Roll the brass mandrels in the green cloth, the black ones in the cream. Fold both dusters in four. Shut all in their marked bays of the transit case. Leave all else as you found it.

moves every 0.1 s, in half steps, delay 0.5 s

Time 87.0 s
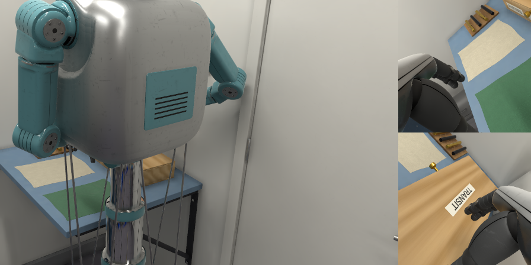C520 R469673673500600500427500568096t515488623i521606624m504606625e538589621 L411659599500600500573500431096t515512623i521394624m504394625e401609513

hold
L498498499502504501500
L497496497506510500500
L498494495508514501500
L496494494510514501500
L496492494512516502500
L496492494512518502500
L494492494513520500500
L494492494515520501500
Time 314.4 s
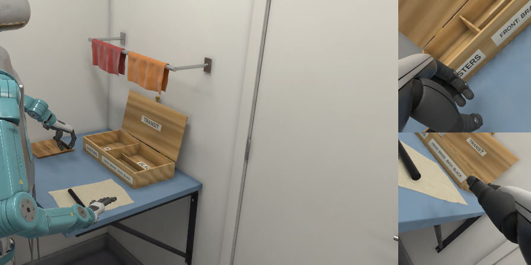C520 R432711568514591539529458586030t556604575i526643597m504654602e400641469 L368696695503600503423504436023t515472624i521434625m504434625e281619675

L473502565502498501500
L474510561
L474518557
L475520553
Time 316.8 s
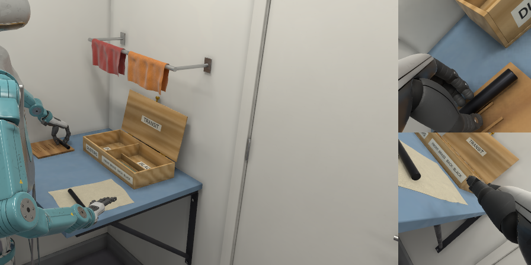C520 R432711567514591539529458586030t556604575i526643597m504654602e400641469 L351709738503600503426505433023t516472624i521434625m504434625e295611686

Lt500495500i500505500m500505500
Li500505500m500501500
Lt500495499i500503499m500502499
Lt501484494i499508496m500505497
Lt503475490i499515493m501509496
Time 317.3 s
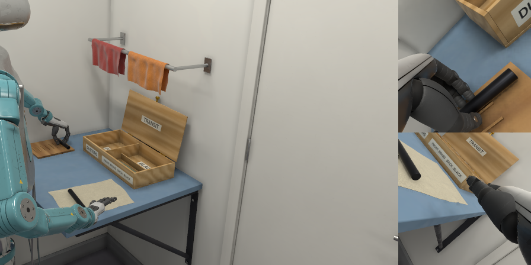C520 R432711567514591539529458586030t556604575i526643597m504654602e400641469 L350709738503600503426504433017t515470624i521438625m504438625e295611686

Lt503472488i499517493m501509496
Lt503473489m501510496
hold
hold
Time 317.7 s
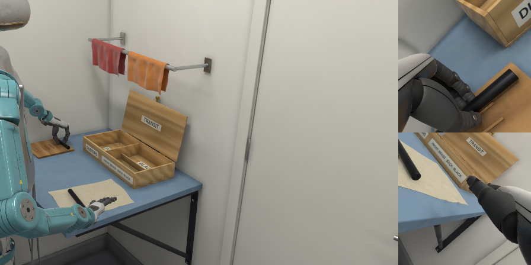C520 R432711567514591539529458586030t556604575i526643597m504654602e400641469 L351709739503600503426504433015t515469625i521440626m504439625e295611686

Li498517493
L501500498
L501496498
L500492500
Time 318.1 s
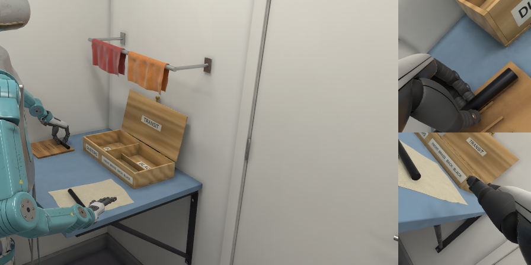C520 R432711567514591539529458586030t556604575i526643597m504654602e400641469 L350710738503600503426504433012t515467624i522440625m505440625e295612686

L499488502
L499484502
L500482500
L502480501
L500482500
L501484498
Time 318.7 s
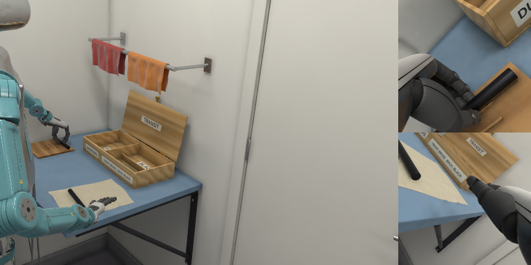C520 R432711568514591539529458586030t556604575i526643597m504654602e400641469 L350709738503600503426504433012t515467624i521440625m505440625e294611686

L500486500
L502486501
L500488500
hold
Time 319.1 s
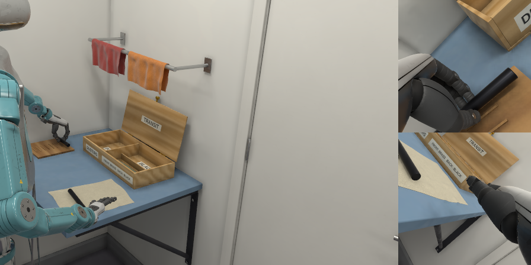C520 R432711568514591539529458586030t556604575i526643597m504654602e400641469 L350706738503600503426504433012t515467624i521440625m505440625e293609686

L501496498
hold
hold
L500498500
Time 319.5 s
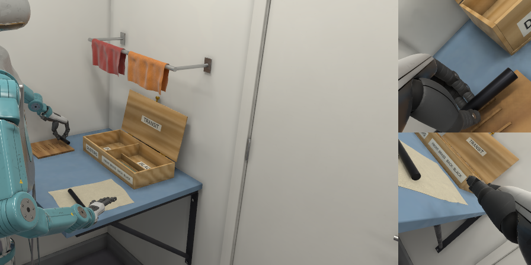C520 R432711568514591539529458586030t556604575i526643597m504654602e400641469 L351703738503600503426504433012t515467624i521440625m505440625e292607686

L503494491
L511484474
L516476461
L520472454
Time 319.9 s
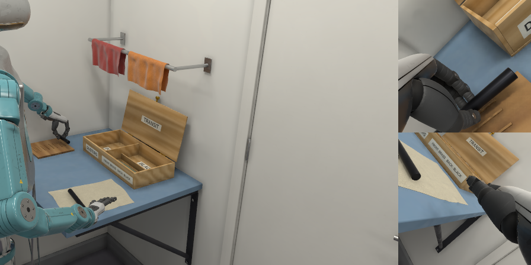C520 R432711568514591539529458586030t556604575i526643597m504654602e400641469 L351702738503600503426504433012t515467624i521440625m505440625e291607686

L524474449
L528476444
L528482440
L529490436
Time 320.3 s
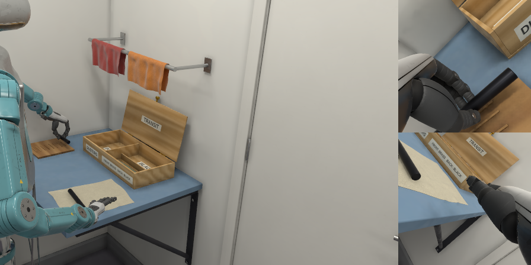C520 R432711568514591539529458586030t556604575i526643597m504654602e400641469 L352701736503600503426504433012t515467624i521440625m505440625e289606685

L530496432498502499500
L532498428498504499500e496526488
L535500425500504500500e498532487
L536500422500504500500
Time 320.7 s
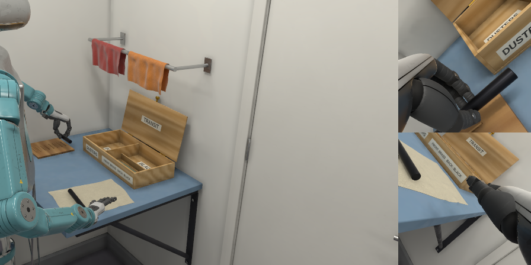C520 R432711568514591539529458586030t556604575i526643597m504654602e400641469 L357696725503600503426504433012t515467624i521440625m505440625e285605684

L536500417498504499500
L536498417500504500500
L536500415500506500500
L537500413
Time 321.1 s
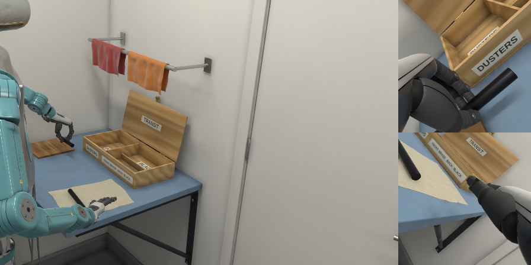C520 R432711568514591539529458586030t556604575i526643597m504654602e400641469 L363695710503600503425504434012t515467624i521440625m505440625e282609681

L538500411498504499500
L539500412498504499500
L539500414500506500500e532556463
L539500414e535554461
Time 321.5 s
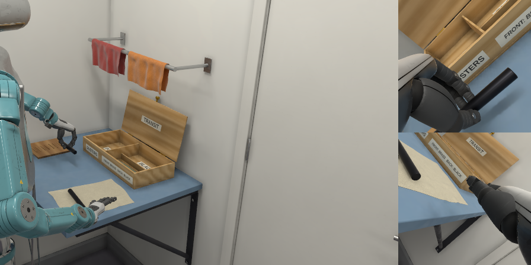C520 R432711568514591539529458586030t556604575i526643597m504654602e401641469 L371695693503600503423504436012t515467624i521440625m505440625e283619676

L541500415500504500500e539554456
L540502417500504500500e542552453
L539500418500504500500e542548453
L539500420498504499500e544542454
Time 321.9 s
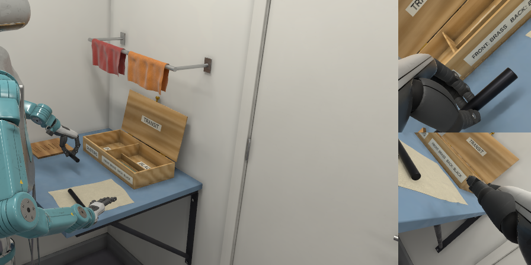C520 R432711567514591539529458586030t556604575i526643597m504654602e401641469 L379695674503600502421504438012t515467624i521440625m505440625e287633668

L540502423498504499500
L542506424
L542510422500502500500
L543514420
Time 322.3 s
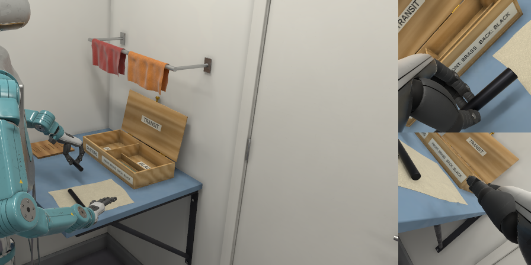C520 R432711567514591539529458586030t556604575i526643597m504654602e400641469 L388696656503600503419504441012t515467624i521440625m505440625e295644659

L544518424
L538524435e544516452
L530526451e533510467
L520526467e521506476
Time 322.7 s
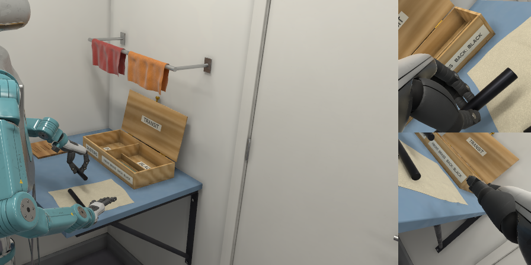C520 R432711568514591539529458586030t556604575i526643597m504654602e400641469 L397697639504600502418504443012t515467624i521440625m505440625e306653648

L511530481e512502485
L505540493e505500493
L501534498e501500496
L498516499
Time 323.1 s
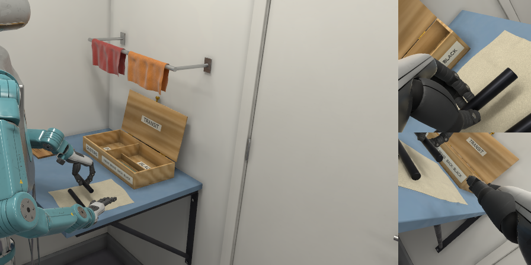C520 R432711567514591539529458586030t556604575i526643597m504654602e400641469 L406701622503600502418504443012t515467624i521440625m505440625e316659635

hold
L500498500t503475490m500511495
hold
hold
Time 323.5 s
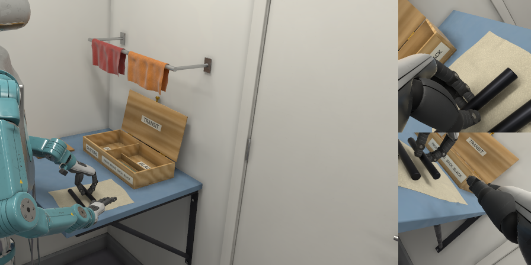C520 R432711567514591539529458586030t556604575i526643597m504654602e400641469 L409709618503600502418504443012t515467624i521440625m505440625e319659632

L500500500
L500502500
L500504500
hold
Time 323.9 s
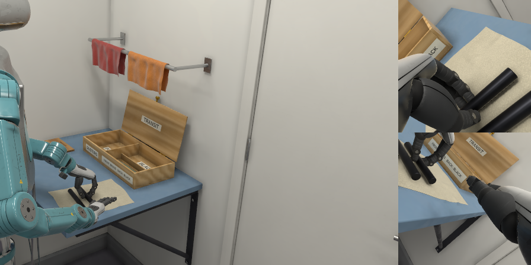C520 R432711567514591539529458586030t556604575i526643597m504654602e400641469 L409711618503600502418504443012t515467624i521440625m505440625e319659631

L500500500
hold
L500500500
hold
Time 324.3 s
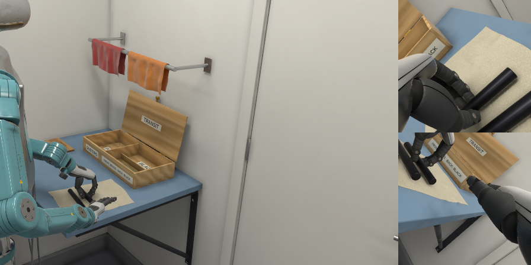C520 R432711567514591539529458586030t556604575i526643597m504654602e400641469 L409711618503600502418504443012t516467624i521440625m504440625e319659631

hold
L500502500t501487496i500509497m500505498
Lt500499500i500501500m500501500
Lt500501500i500499500m500499500
Lt500501500i500498500m500498500
Lt500501500i500498500m500497500
Lt500502500i500497500m500497500
Lt500504500i500497500m500497500
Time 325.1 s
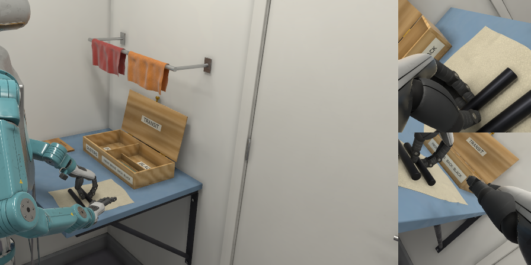C520 R432711567514591539529458586030t556604575i526643597m504654602e400641469 L409712618504600502418504443012t515468624i521440625m504440625e319659631

hold
Lt500505500
Li500501500
Li500501500
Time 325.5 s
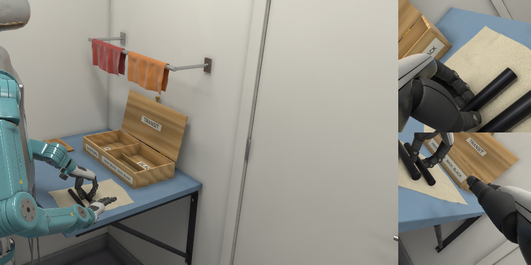C520 R432711567514591539529458586030t556604575i526643597m504654602e400641469 L409712618504600502418504443017t515469624i521437625m504437625e319659631

hold
hold
hold
Rt503498501i500498502m500499501
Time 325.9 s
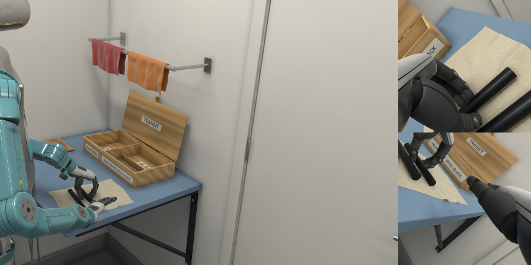C520 R432711567514591539529458586030t556604575i526643597m504654602e400641469 L409712618504600502418504443022t515472624i521435625m504435625e319659631

Rt519481511i498490510m500493507
Rt521452530i496477520m500481516
Rt501424544i495469523m500466520
Rt458408541i497476516m500466516
Rt445425523i498482509m500474509
Rt456455507i499491504m500484503
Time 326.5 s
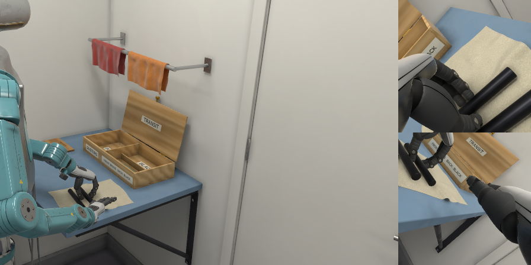C520 R432711567514591539529458586030t556604575i526643597m504654602e400641469 L409712618503600502418504443022t515473624i521436625m504435625e319659631

Rt479478497
Rt493491498
R496494501497502501500t492504500i500491501m500494500 L500494500
R485484501495506502500t494513501i500488501m500489500 L500478500
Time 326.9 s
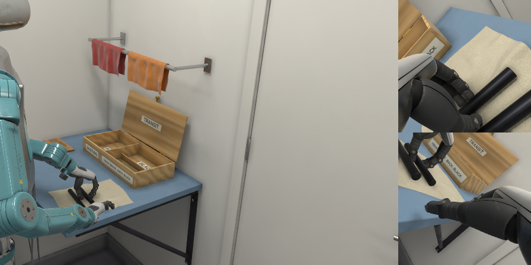C520 R432711567514591539529458586068t565535618i522615620m504622622e400641469 L409712618503600502418504443022t515473624i521436625m504435625e319659631

R475476504492510504500t495513501i500488501m500488500 L500466500t500500501i500499500m500499500
R470472506490514505500t499510500i500489500m500488500 L500464500t500499500
R475476506490512505500i500488500m500488500 L500472500t500498500
R486486504i500489500m500488500 L500486500i500499500
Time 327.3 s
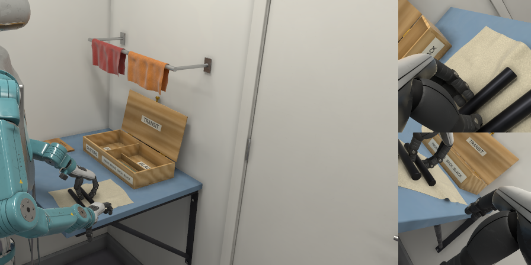C520 R432711567514591539529458586096t521489624i521606624m504607625e400641469 L409712618503600502418504443022t515473624i521436625m504435625e319659631

R497496501499502502500t500501498i500489500m500488500
Rt500507499i500488500m500488500
R500500500500500500500t500511500i500495500m500489500
R495496502497502501500t500512500i500495500m500495500 L497498501t500505500i500495500m500495500
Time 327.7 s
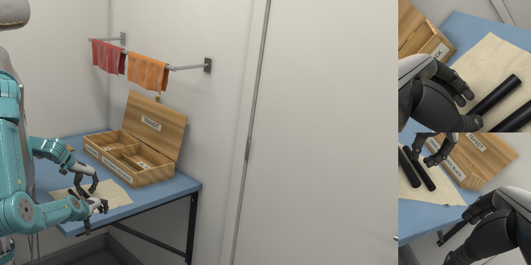C520 R427706568514593533536464586077t515501626i521592626m504594625e399639467 L409706618504600502418504443024t515474624i521435625m504434625e319659631

R480486508492510504500t500512500m500496500 L490494503t500506500i500493500m500494500
R469478515487516506500t500505499i500493499 L480494510499502502500
R466480520485518507500t500499500i500499500m500499500 L462494516499504504500m500497500
R468488525485518507500t500502500 L450494521
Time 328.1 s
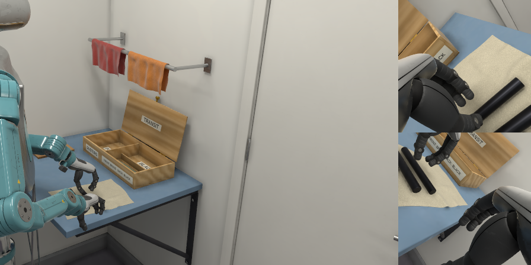C520 R425705568513594530539467586058t515505624i521578626m505580625e399639467 L409704618504600502418504443023t515473624i522434625m504434625e319659631

R468496531486520510500t500511499i500495499m500496499 L441494522499502502500e447486536
R470500536488522511500t500501500i500501500m499500500 L437498522499504504500
R472502539490522509500t500501500 L438500520
R472504537489522507500 L442502515499502502500
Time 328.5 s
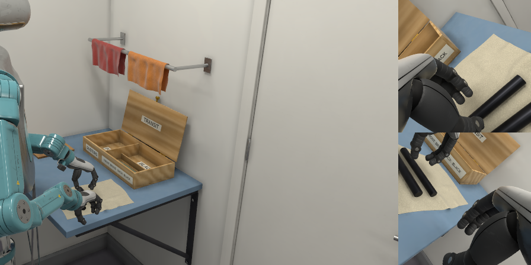C520 R422702570513596525546472584038t515519624i521572625m505573625e397641468 L407703618503600502417504444034t515477624i522428625m504429625e317659633

R474506533489522507500m500501500e468532561 L444506508
R478508533491520507500e473526558 L449510505
R484512528493516508500 L463512502
R486520523493514508500 L477518500
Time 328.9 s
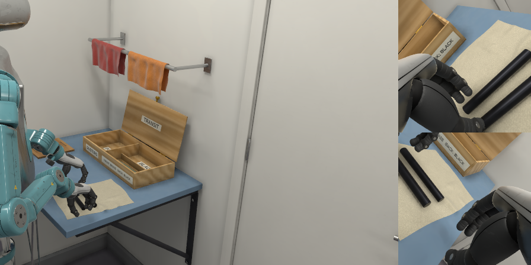C520 R415701576509599513560485579030t515524624i521568625m504570625e391649477 L395702623501600501416501446035t515478624i522427625m504428625e306656640

R488530517494512504500 L490526499
R492532512497510503500 L496526499
R495520507 L498516499
hold
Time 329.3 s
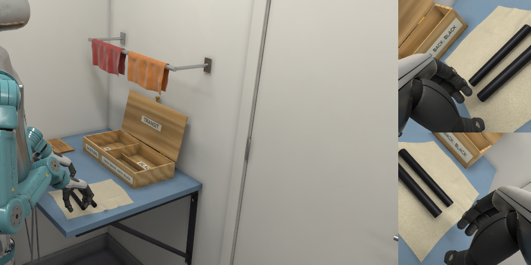C520 R409702583504600504572494569036t515521624i521572625m504572625e384656490 L382703625500600501415500447035t515478624i522427625m504428625e295652644

hold
R501504498 L502504501
R501510498 L502510501
R500514500 L502512501
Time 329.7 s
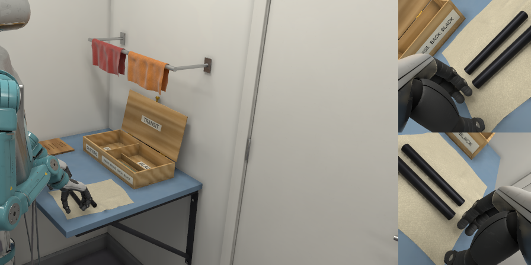C520 R406708587500600500578500562036t515521624i521572625m504572625e379659498 L379708625500600501415500447035t515478624i522427625m504428625e292651643

R500512500 L500512500
L500508500
R500502500
hold
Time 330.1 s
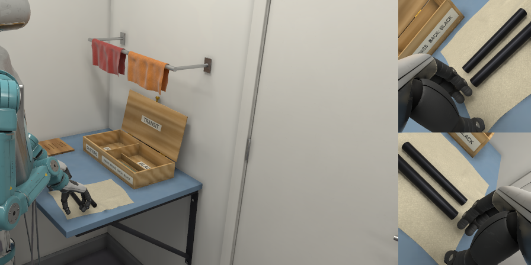C520 R406709587500600500579500562036t515521624i521572625m504572625e379659498 L379709625500600501415500447035t515478624i522427625m504428625e292651643

hold
hold
R500502500 L500502500
R500504500 L500504500
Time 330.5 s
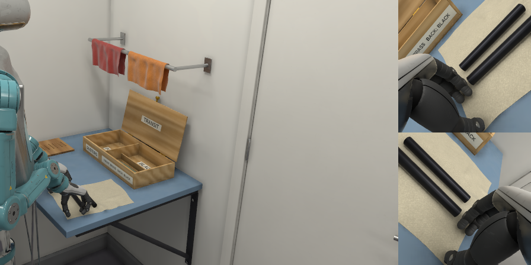C520 R406711587500600500579500562036t515521624i521572625m504572625e379659498 L379711625500600501415500447035t515478624i522427625m504428625e292651643

R500506500 L500506500
R498506499 L500506500
R498506499 L499506502
R500508500
hold
Li499500500
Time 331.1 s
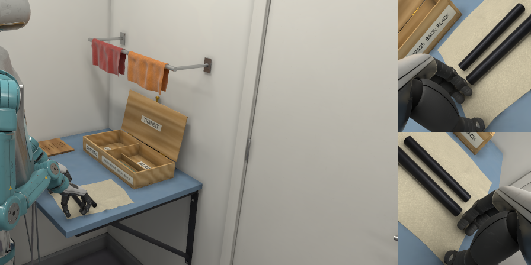C520 R406712587500600500579500562036t515521624i521572625m504572625e379659498 L379712625500600501415500447035t515478624i522427625m504428625e292651643

R499506497i501500500
hold
Lt500500501
Rt501500501
R500506500t500502500i500498500m500498500 Lt500498500i500502500m500502500
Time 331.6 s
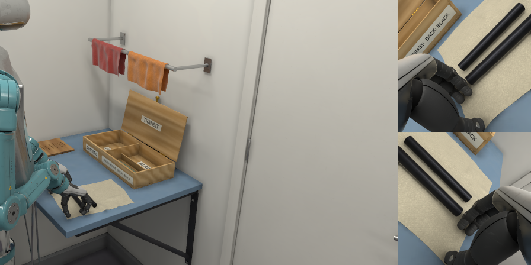C520 R406712587500600500579500562036t515521624i521572625m504572625e378659499 L380712625500600501415501447036t515479624i521428625m504428625e293651643

R502506501t500504500i500496500m500496500 L501506503t500495500i500504500m500505500
R504506501t500505500m500496500 L503506503
R506506502i500495500m500496500 L504506506t500495500i501504500m500505500
R506506502t501504500i500495500m500496500 L504506506t500495500i501504500m500505500
R506506502t501504500m500496500 L504504506t500495500i500504500m500505500
R506506502t501505500i500495500m500496500 L504504506t500494500i500504500m500505500
R506506502i500495500m500496500 L504506506t500494500i500504500m500505500
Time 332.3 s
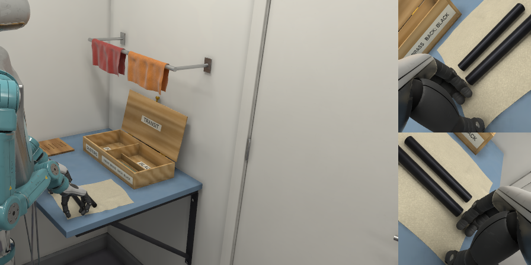C520 R406712587500600500579500562032t514522624i522570625m504570625e379659499 L380712625500600500415500447032t515477624i521430625m504431625e293651643

R508504503t500505500i500495500m500496500 L504506506t500494500i500504500m500505500
R508506503t500505500i500495500m500496500 L504506506t501493499i500504500m500505500
R508506503i499495500m500495500 L506506506t501493499i500504500m500505500
R506504502t500505500i500495500m500495500 Lt501493499i500505500m500505500
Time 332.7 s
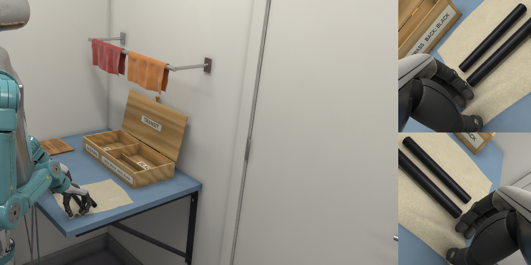C520 R407712588500600500579500562024t515526624i522565625m504565625e379659499 L381712626500600500415500447023t515473625i521435625m504437625e293652643

R504506501t500505500i500494500m500495500 L505504504i500505500m500505500
R504506501t500505500i500494500m500495500 Lt500496500i500505500m500505500
Rt500505500i500494500m500495500 Lt500497500i500505500m500505500
R501504498t500505500i500494499m500495500 L499506502t500496500i500505500m500505500
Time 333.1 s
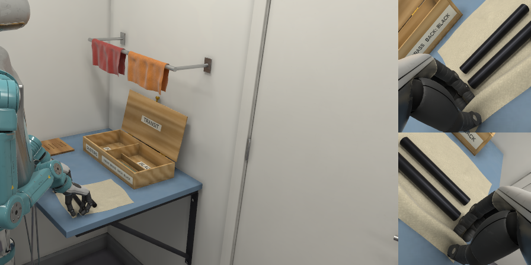C520 R408712589500600500579500562014t515531624i522559625m504560625e380659500 L382712627500600500415500447013t515469625i521439625m504442625e294652643

Rt500505500i500494498m500495500 Lt500495500i500505500m500504500
R501506498t500506500m500495500 Li500506499
Rt500503499i499496499m500499500 Lt500497499i500504499
Rt502518494i498487495m501495497 Lt501483494i499512495m501506497
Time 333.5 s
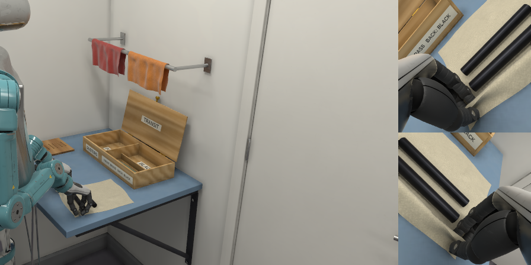C520 R409712589500600500579500562003t515536624i521553626m504554625e380659501 L383712627500600501415500447001t515463624i521445625m504449625e295652643

Rt504531485i496478489m501490494 Lt503469486i497520490m501511494
Rt506540477i495472484m501487492 L498506499t505459478i496526485m501514491
Rt506540478 Li496526486m501514492
Ri495473485
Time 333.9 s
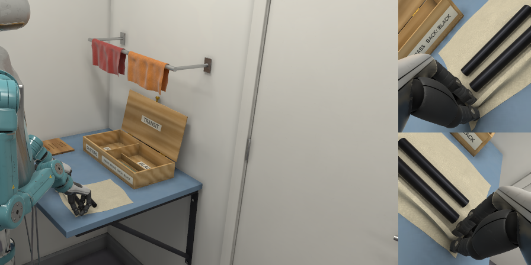C520 R409712589500600501579500562000t515538626i522551626m504550626e380659501 L383712627500600500415501447000t515463625i522449626m504452626e295652643

hold
hold
Li497527485m502513492
hold
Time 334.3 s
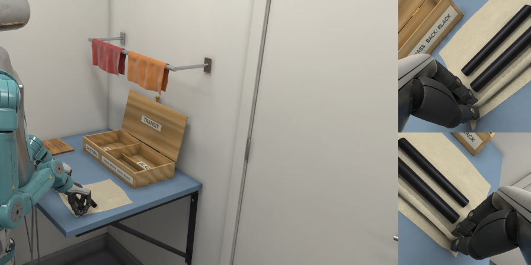C520 R409712589500600501579500562000t515540625i522550625m504548625e380659501 L383712627500600501415501447000t516461625i522449626m505453626e295652643

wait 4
R501500498 L497500501
R501494498 L497494503499500502500
R503486499 L499488504
R506484502 L503484503
R511484506498500499500 L508484507
R514486509 L513484511
R516488510 L517488512
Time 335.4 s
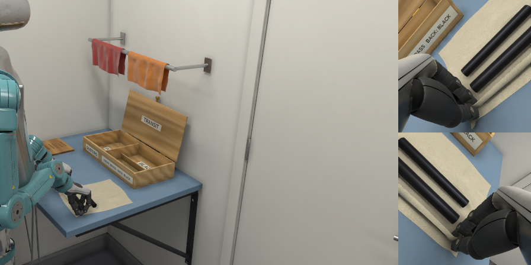C520 R409712589500600500579500562000t514540625i522550625m505548625e380659501 L383712627500600501415500447000t515461625i521449626m504453625e295652643

R519492511 L519492513
R521494514 L518494515
R523496514 L520494516
R523498514 L522498516
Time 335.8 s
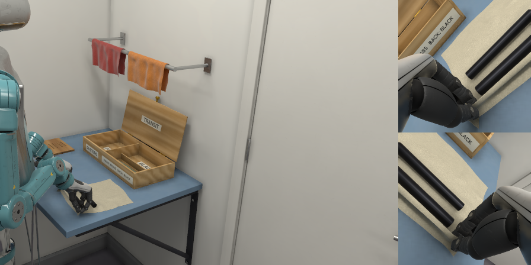C520 R410709590500600500579500562000t514540625i522550625m505548625e381659502 L383709628500600500415500447000t515461625i521449626m504453625e295652644

R521500514 L522500516
R521500514 L520500516
R521502514 L518502515
R521502514 L519502513
